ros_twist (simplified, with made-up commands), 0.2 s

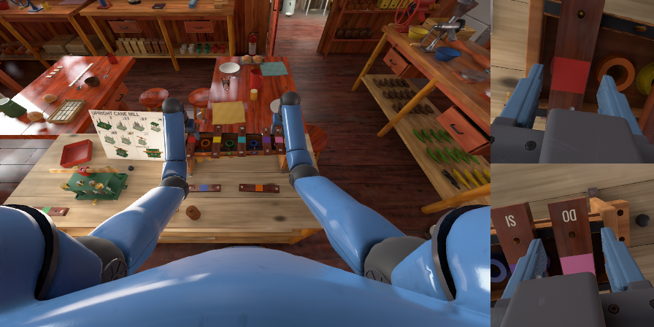R 711 -179 1038, 21 0 -98, 1 -100 0, 61. L 671 281 1037, 20 0 -98, -1 -100 0, 61. Base. Head 0 57. Camera 101 0 1674, 54 0 -84, 0 -100 0

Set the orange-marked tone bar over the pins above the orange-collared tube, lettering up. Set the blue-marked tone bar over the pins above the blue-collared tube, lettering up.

right_twist: {linear: {x: -0.110, y: 0.026, z: 0.073}, angular: {x: -0.04, y: -0.09, z: 0.41}}
right_gripper: {position: 0.061}
left_twist: {linear: {x: -0.080, y: -0.054, z: 0.079}, angular: {x: 0.05, y: -0.09, z: -0.51}}
left_gripper: {position: 0.061}
cmd_vel: {linear: {x: 0.000, y: 0.000}, angular: {z: 0.00}}
head: {pan: 0.00, tilt: 0.00}
